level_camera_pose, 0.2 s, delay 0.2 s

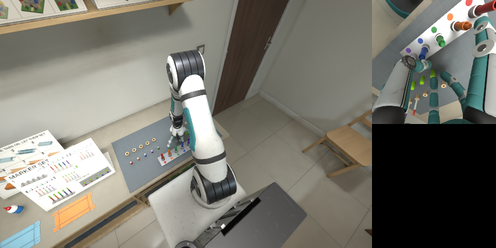R -54 863 525, 0 100 0, -55 0 84, 28, tips 0 -22 146, 102 -33 138, 13 18 146, -13 18 146, -103 -34 137. Base. Camera 1000, 0 80 60, 100 0 0
R487716381500600500445500584028t500500500i500500500m500500500r500500500l500500500 B500500500

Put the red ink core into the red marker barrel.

R496716404500600500445500584030t500499500i510496492m501501500r499501500l491497493
